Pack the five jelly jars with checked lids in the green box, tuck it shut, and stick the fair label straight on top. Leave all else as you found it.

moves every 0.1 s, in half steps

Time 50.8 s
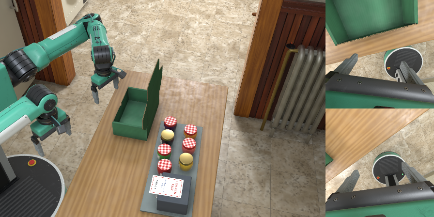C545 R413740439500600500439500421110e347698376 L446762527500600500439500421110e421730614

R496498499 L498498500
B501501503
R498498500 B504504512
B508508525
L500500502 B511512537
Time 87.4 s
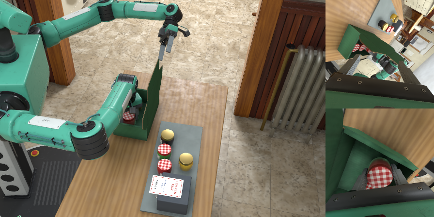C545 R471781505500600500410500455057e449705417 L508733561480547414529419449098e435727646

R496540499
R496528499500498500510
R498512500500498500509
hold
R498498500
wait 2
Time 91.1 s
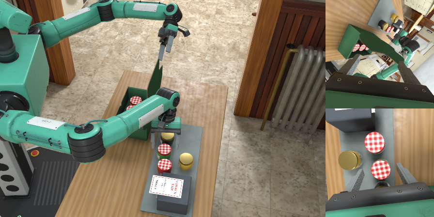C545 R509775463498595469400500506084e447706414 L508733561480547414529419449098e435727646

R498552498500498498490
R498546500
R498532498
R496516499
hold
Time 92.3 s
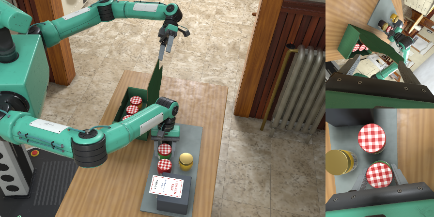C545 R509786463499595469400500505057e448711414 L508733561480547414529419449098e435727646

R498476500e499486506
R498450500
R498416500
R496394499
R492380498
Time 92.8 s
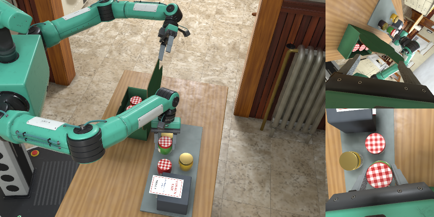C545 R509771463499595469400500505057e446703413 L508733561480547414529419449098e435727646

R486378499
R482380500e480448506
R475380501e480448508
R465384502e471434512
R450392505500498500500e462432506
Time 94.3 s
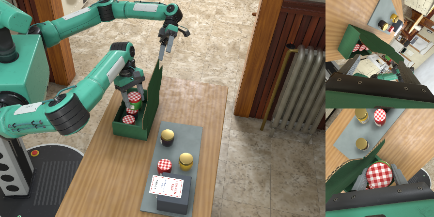C545 R481742495521595477427499432057e437680421 L508733561480547414529419449098e435727646

R533564600502446498500
R533566600502448498500
R531562599500448498500
R528558593500452500500
R523546573502462500500
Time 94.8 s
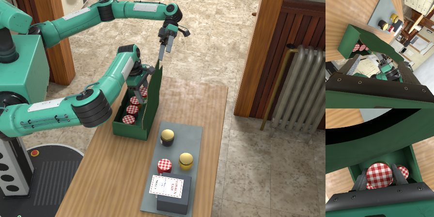C545 R488758518529595488462499408057e450691438 L508733561480547414529419449098e435727646

R516532549502474498500
R507514522502486498500
hold
hold
hold
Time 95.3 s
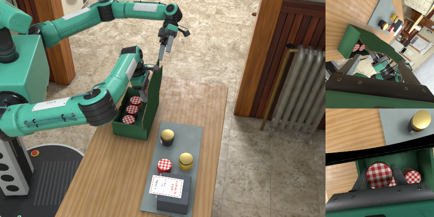C545 R491764527530595493477500403057e453695442 L508733561480547414529419449098e435727646

R498498500
hold
R498508500
R500526498e506510508
R500550498
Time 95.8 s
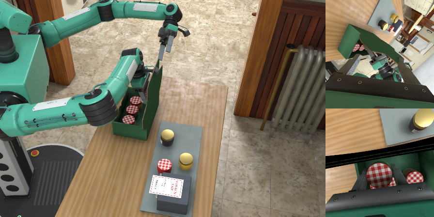C545 R492768527530595493477500403057e454696443 L508733561480547414529419449098e435727646

R500572498
R498578500
R498568498
R496550499
R496536499
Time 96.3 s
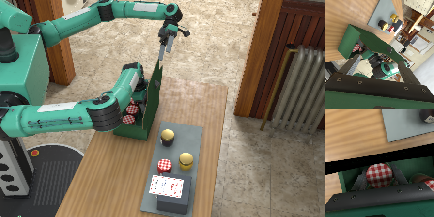C545 R492786527530595493477500403057e457705444 L508733561480547414529419449098e435727646

R498520500500500500510
R498508498500500500509
hold
hold
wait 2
R498474500
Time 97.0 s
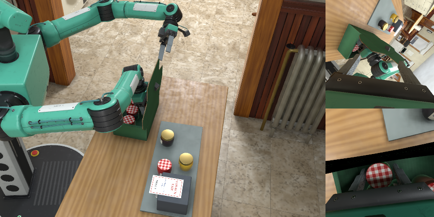C545 R492788527530595493477500403066e458706445 L508733561480547414529419449098e435727646

R497448497
R497418495e484456490
R493402486
R484406453
R473428418
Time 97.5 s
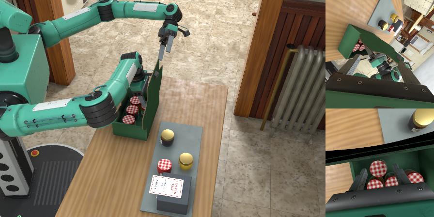C545 R490768523530595493477500403066e453696439 L508733561480547414529419449098e435727646

R470444397
R467452390500500500503
R465456390500502500500e445488397
R463456389498508500500e440488402
R464456387498526500500e439490415
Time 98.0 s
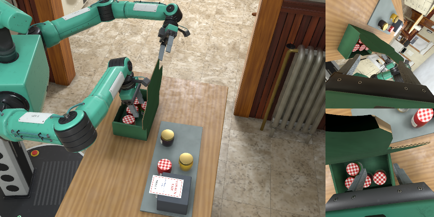C545 R482755496531595493475501403069e439691411 L508733561480547414529419449098e435727646

R462458385500546502505e441492425
R464458385500556502500e439492433
R471456385500558502500e440496439
R489458385500560500500e446502447
R514462390498560500505e462506461
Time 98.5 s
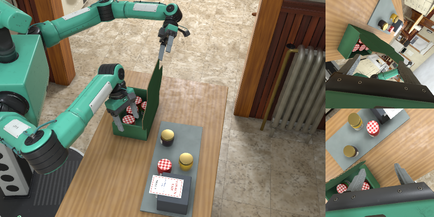C545 R475745469525595482438501421074e422690393 L508733561480547414529419449098e435727646

R553474411498560502500e494504492
R586490435500560502500e524500522
R602514455500560500500e546502541
R602538466498558500505e557510548
R586568472498558500500
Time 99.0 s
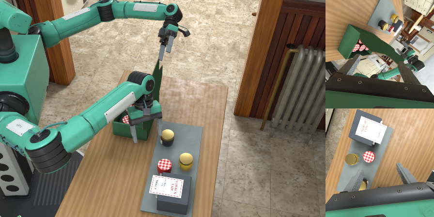C545 R495744449509595471405500469084e427691396 L508733561480547414529419449098e435727646

R567590476498558498500
R548604478498556498500
R535602481498554498500
R525584487500542498500e535536524
R516558491500530498500
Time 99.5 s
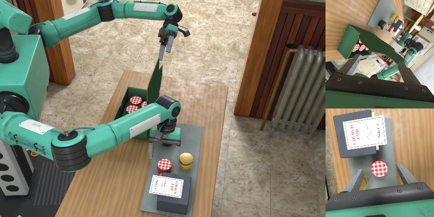C545 R507767444496595469401500514084e438701403 L508733561480547414529419449098e435727646

R507528497
R498508500500504500500
hold
R498498500
R500500500
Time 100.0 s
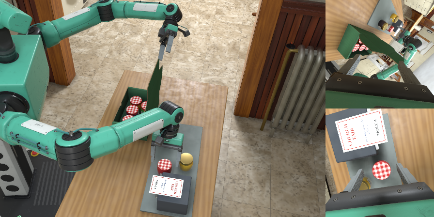C545 R509772443493595470403500523084e440702404 L508733561480547414529419449098e435727646

R498514502
R497530503
R497544503
R497552503500500500490
R498546502
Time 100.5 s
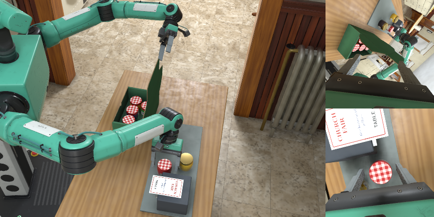C545 R509783444493595470403500523074e441706405 L508733561480547414529419449098e435727646

R498532500
R498516500
hold
hold
R498498500500500498466
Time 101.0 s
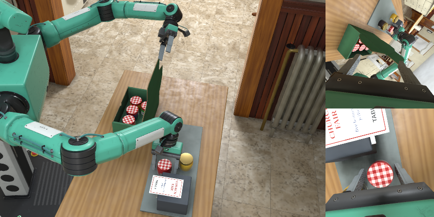C545 R509786444493595470403500523072e442708405 L508733561480547414529419449098e435727646

hold
hold
hold
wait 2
R498472502
R496442499
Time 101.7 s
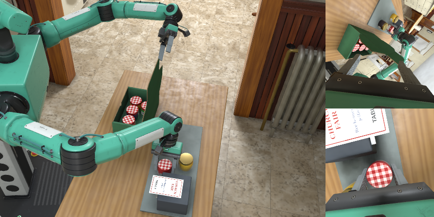C545 R509785444493595470403500523057e442708404 L508733561480547414529419449098e435727646

R496406499498496500500e488458506
R486392497498490500500e482452500
R450414487500474500500e458462466
R409454475500460500500
R385482484500452500500
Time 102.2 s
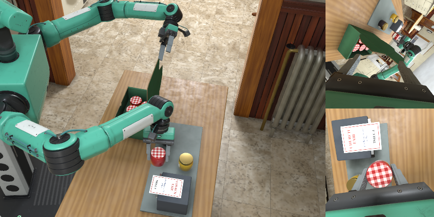C545 R502765442498595469400501510057e431698396 L508733561480547414529419449098e435727646

R378494505500450502500
R384498533500450502500e453500461
R397500559500450502500e475492484
R432500591500450502500e516482522
R472500617500450502500e553476557
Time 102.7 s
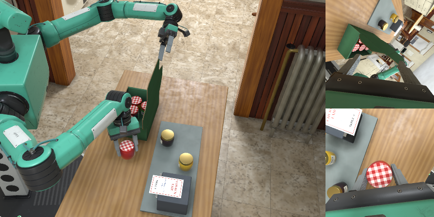C545 R473764452513595472408501460057e421697388 L508733561480547414529419449098e435727646

R510500629500450502500e572476582
R530500630500450500500e574482590
R538498630500450500500e571488594
R541498628502448500500e565492595
R539500626502450500500
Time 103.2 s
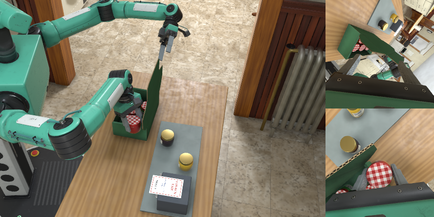C545 R480764485523595479435499424057e439692410 L508733561480547414529419449098e435727646

R537498619502452500500
R529498597500462498500
R521498568500474498500
R510498537502486498500
hold
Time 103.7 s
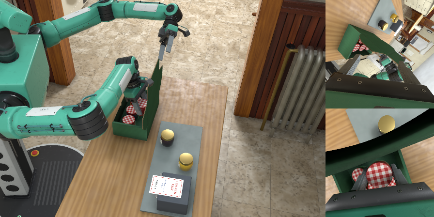C545 R487764507529595487460499409057e448693426 L508733561480547414529419449098e435727646

hold
R498498498500500500500
R498502500
R498518500
R498538498e510516508
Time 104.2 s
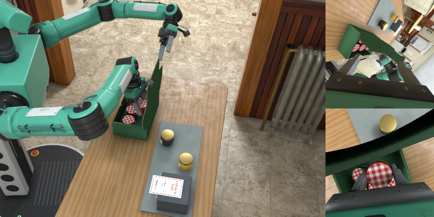C545 R487765507529595488460500408057e448694426 L508733561480547414529419449098e435727646

R498562498e515528507
R498576498e519538508
R498576498e519540508
R498560500e516532510
R496542499
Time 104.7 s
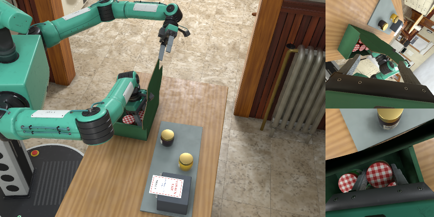C545 R487784507529595487460500408057e452702428 L508733561480547414529419449098e435727646

R496526499500500500510
R498512498500500500509
hold
hold
hold
hold
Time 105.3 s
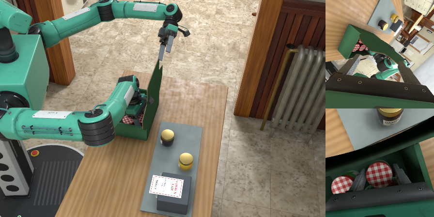C545 R487788507529595487460500408066e453704428 L508733561480547414529419449098e435727646

R498476500 L498476500e508502490
R498450500 L498448498e512500484
R496418499 L497416497e518492475
R487398501 L497396497e519474469
R464398506 L496386499e518456465
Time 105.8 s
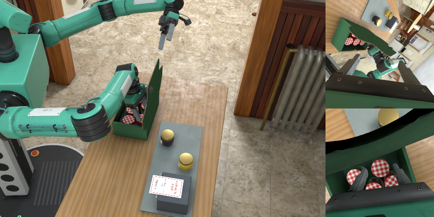C545 R486770507529595488460500408066e450696427 L508715561480547414529419449098e437724643

R444412512 L497388497e514446464
R442436512 L497412497e511454468
R455458508 L498438498
R476482505 L500468500
hold
